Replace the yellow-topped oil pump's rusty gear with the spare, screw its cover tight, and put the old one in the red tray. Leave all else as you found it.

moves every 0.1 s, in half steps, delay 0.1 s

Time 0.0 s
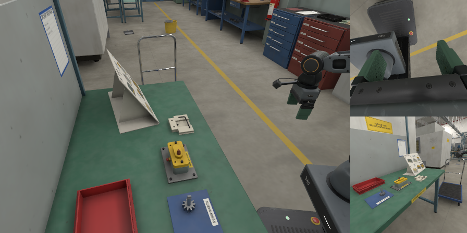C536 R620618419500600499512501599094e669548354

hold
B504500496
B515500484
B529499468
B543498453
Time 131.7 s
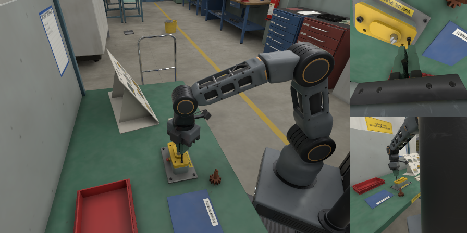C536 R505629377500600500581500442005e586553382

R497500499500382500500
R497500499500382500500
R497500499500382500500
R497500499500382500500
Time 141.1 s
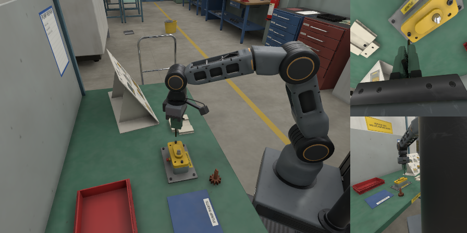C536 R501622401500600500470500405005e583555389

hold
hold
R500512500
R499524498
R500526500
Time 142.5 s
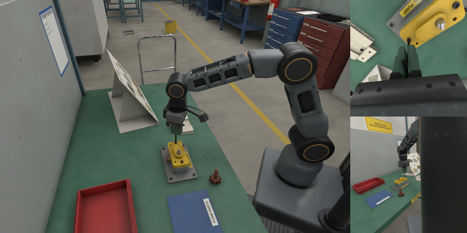C536 R501629401499600500466500406005e581556389

R496504498500612500500
R497504499498612501500
R497504499498616501500
R496504500498616501500
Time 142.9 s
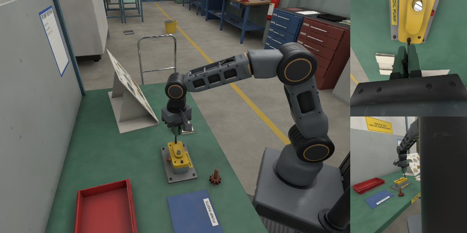C536 R500629400499600501408500461005e581556389

R496504500500614500500
R496504500500614500500
R497504502498616501500
R497504502498616501500
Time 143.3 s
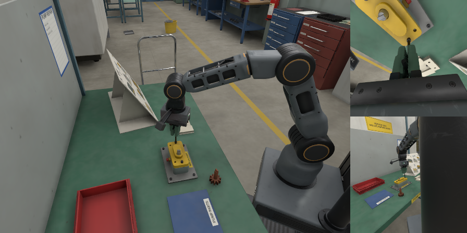C536 R499629400500600501410500543005e580556389

R498504504498614501500
R498504504498614501500
R499504503498614501500
R499504503500614500500
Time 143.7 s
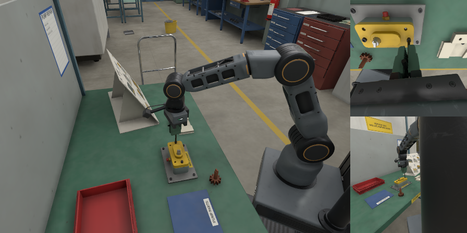C536 R499629401500600500473500596005e580557389

R499504503500614500500
R500504504498616501500
R502504503498616501500
R502504503498614501500
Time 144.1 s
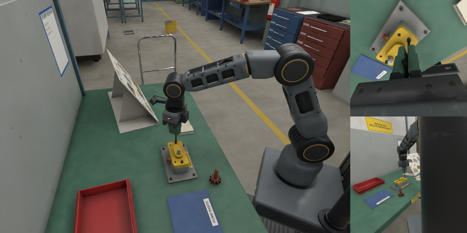C536 R499630402500600500554500584005e580557389

R502504503498614501500
R503504501500614500500
R503504501500616500500
R503504501500616500500
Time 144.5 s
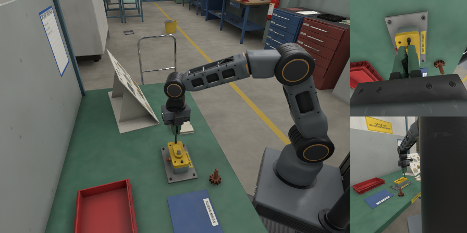C536 R500630402500600501599500516005e580556389

R503504501498616501500
R502504499498614501500
R502504499501614502500
R501504497501614502500
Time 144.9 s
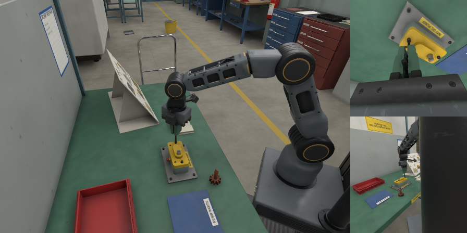C536 R500630402500600500577500436005e581556389

R501504497498614501500
R501502497498608501500
R501496497500568500500
R500490500500518500500
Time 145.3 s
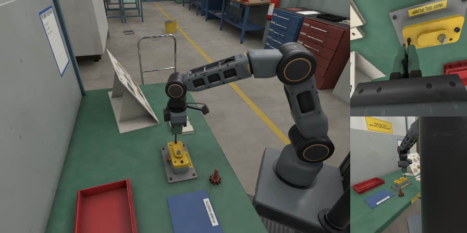C536 R501630401500600500509500400005e581556389

R499490503500454500500
R499496503500406500500
R499500503502386499500
R497500502502382499500
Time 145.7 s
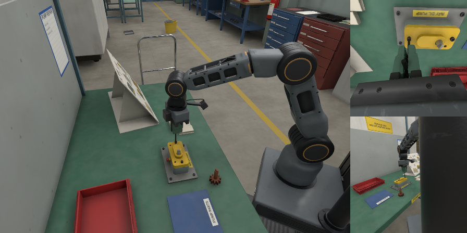C536 R500628402500600500549500413005e581556389

R497498502500380500500
R497500502500382500500
R498500501502382499500
R497500499502382499500
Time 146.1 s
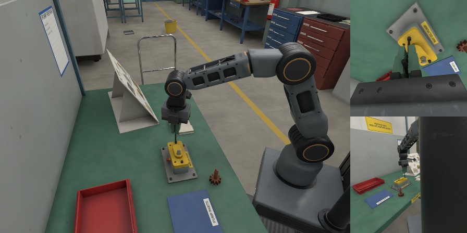C536 R500628402499600500598501483005e581556389

R497500499502382499500
R497500499502382499500
R496500498502384499500
R498498497501380497500
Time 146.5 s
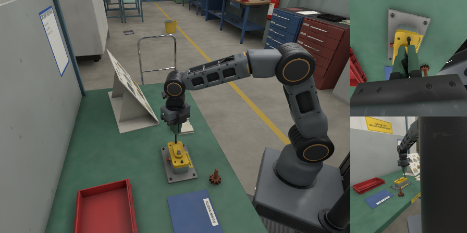C536 R499628402500600501576500565005e580556389

R498498497501382497500
R499500498500382500500
R501500497500382500500
R502500496502382499500
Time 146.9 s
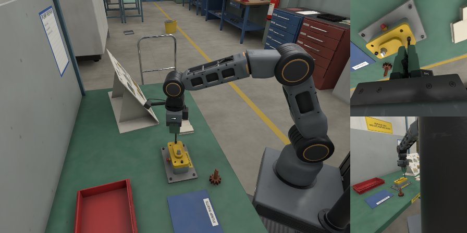C536 R499628401500600500497500600005e580556389

R502500496502382499500
R502500499502382499500
R502498499500382500500
R503498498500382500500
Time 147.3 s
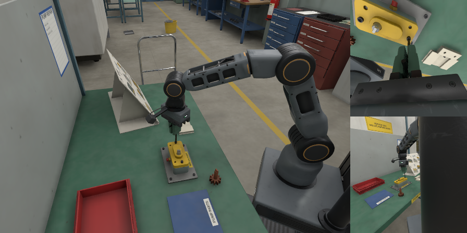C536 R499628401500600501422499562005e580556389

R504500500502380499500
R503500501502382499500
R503500501502382499500
R503502501502390499500
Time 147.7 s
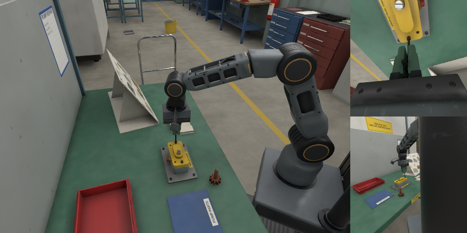C536 R500628400500600501402500478005e581556389

R503510501500430500500
R501516502500474500500
R501512502
R500506500500500500500
